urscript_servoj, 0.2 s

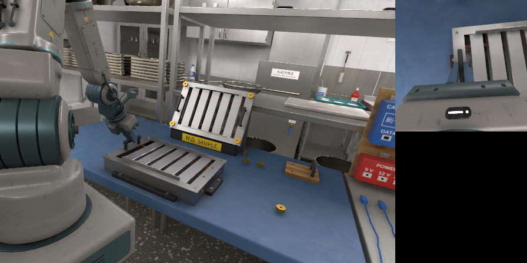R joints -59 26 -22 139 30 -16 1, 439 225 902, 56 10 -82, 16 -99 0, 11. Torso joints 529. Base. Camera -63 -400 1221, 79 53 -32, 58 -81 11
servoj([-1.0243, 0.4535, -0.3881, 2.4300, 0.5217, -0.2754, 0.0131])
rq_move(229)
set_torso([0.529])
set_base([0.000, 0.000, 0.0000])

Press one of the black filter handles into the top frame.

servoj([-0.9938, 0.4823, -0.3576, 2.4207, 0.5011, -0.2848, 0.0322])
rq_move(255)
set_torso([0.528])
set_base([0.000, 0.000, 0.0002])
